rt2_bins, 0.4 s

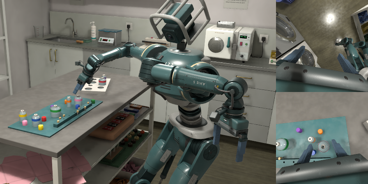R 424 -467 101, 40 -30 -86, -59 -80 1, 64. L 164 571 203, 0 0 -100, 0 -100 0, 110. Base. Camera 817 1320 706, -38 -87 -32, -92 39 4

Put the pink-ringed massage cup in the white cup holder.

0 128 128 124 128 128 128 107 128 128 128 128 128 128 0 128 128 128
